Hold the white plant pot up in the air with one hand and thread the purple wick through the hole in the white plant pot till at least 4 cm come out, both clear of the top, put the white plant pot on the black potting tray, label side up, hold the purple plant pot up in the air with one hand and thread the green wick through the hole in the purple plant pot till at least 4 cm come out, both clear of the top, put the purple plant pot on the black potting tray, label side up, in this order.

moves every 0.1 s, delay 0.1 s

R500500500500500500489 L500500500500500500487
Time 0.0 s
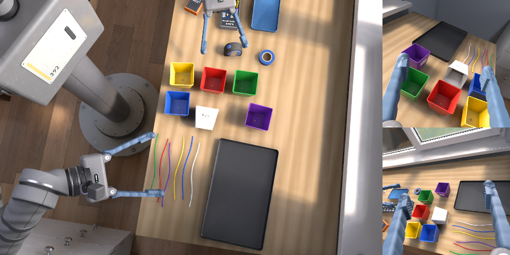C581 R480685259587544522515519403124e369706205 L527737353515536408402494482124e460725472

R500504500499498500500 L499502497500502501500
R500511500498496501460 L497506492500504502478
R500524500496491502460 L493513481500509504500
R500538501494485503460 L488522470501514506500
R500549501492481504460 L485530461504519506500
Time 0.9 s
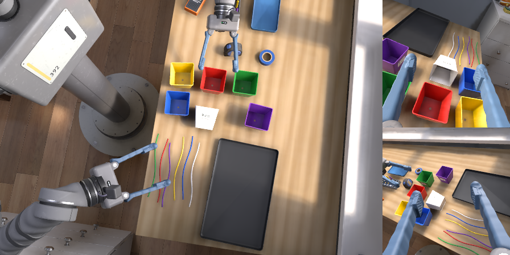C581 R480703260577552537538510408084e363711207 L522749338490542410401488506102e478723464

R498562501490475505460 L487543463523511492500
R498562501489475505467 L488543465523507489500
R498562501489475505500 L490541467523504488500
R498562501489475505500 L492536471521501488500
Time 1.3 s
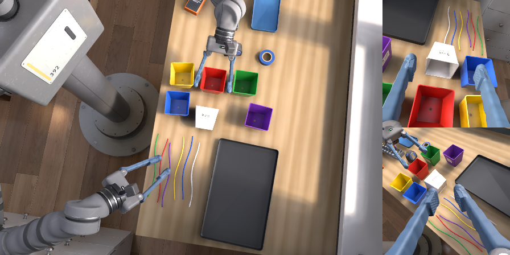C581 R480722260563560549560503420017e364715208 L518762327481561423402491517102e491725451

R498562500489476505500 L495528477517499490500
R498562500489476505500 L497518485511499493500
R498561500489476505500 L498510492506499496500
R498561500489475505500
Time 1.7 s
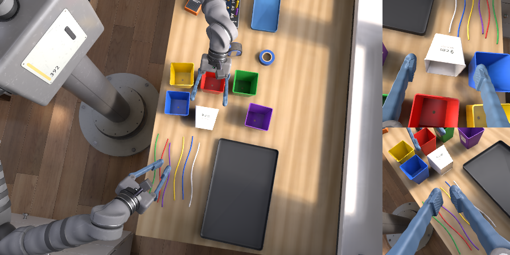C581 R480741260546569556579498438013e370717209 L515772319488576437401499517102e498729439

R498562499489475505500
R498562499489475505500 L500500500
R498562499489476505500
R498561499489476505500
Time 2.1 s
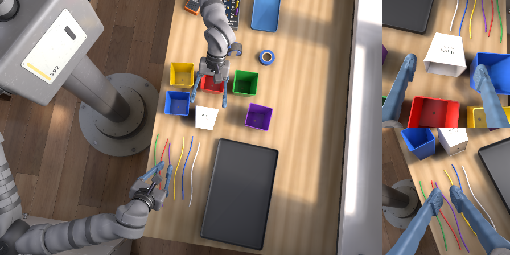C581 R479760260527577558592497461013e379718211 L515773318490578438401500516102e498729438

R498560498489476505500
R499553498490479504500
R499543498492483503500
R499529499494489502500
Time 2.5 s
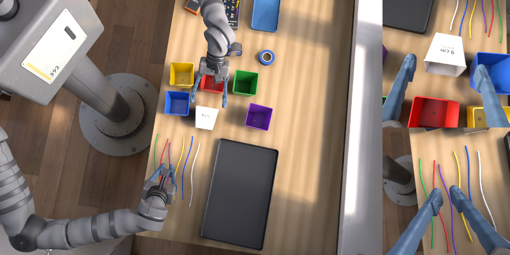C581 R479779260509584554599499486013e390719214 L515773318490578438401500516102e498729438

hold
R500507500498497501500
R500502500
hold
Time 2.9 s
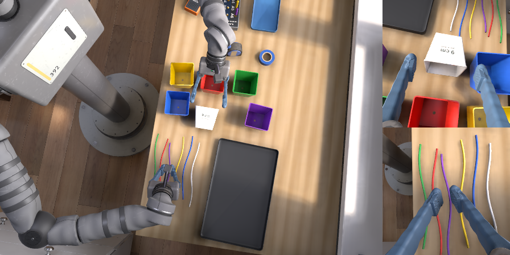C581 R478786260502586550600500496013e395720216 L515773318490578438401500516102e498729438

hold
hold
R500505502 L500504496
R500511503 L499510491
R501521506500499500500 L498518486
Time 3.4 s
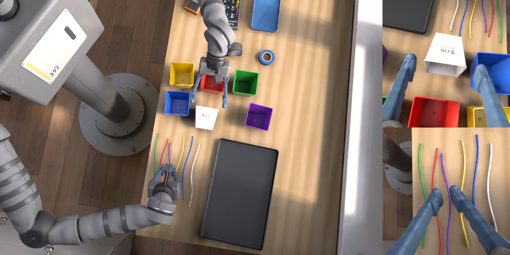C581 R479787260502587550600500496013e395719216 L515773318490578438401500516102e498729438

R501528507 L497525483
R501529506 L498531487
R500525503 L499533491
R500516501 L500530496
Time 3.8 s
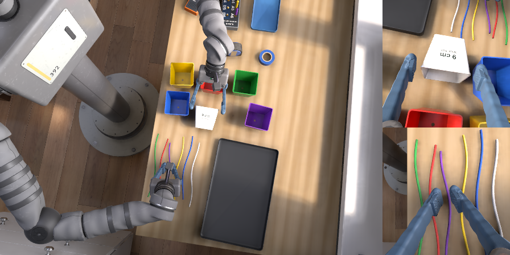C581 R479794262501586550600500497013e396723218 L515781313489578438401500516102e498733434

L499525499
L500516500
hold
hold
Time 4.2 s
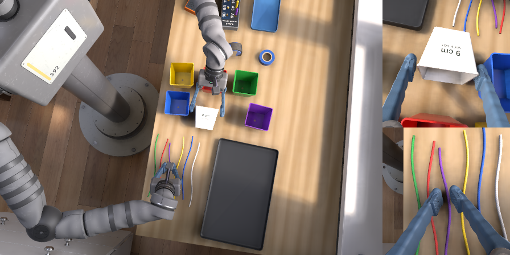C581 R479797262501586550600500497013e396725219 L514788312489578438401500516102e496737432

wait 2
L500500500500500500472
R500502500
R500504500
R500507500e500506503
